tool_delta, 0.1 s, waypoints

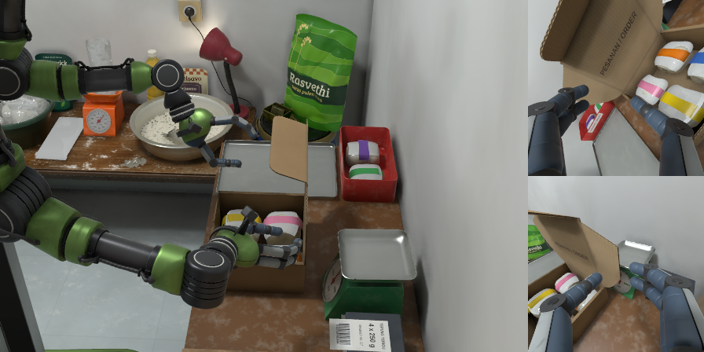R 39 859 956, 77 34 53, 57 0 -82, 38, tips 0 -28 146, 12 27 147, -12 27 147. L -50 875 1275, 88 41 -24, -47 79 -39, 57, tips 0 29 146, 12 -45 147, -12 -46 147. Base. Camera 1098, 0 60 80, 100 0 0

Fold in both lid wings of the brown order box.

R500500500500499501499t500500500i500500499m500500499 L470475500487510470486t500500500i500515500m500515500 B500500501
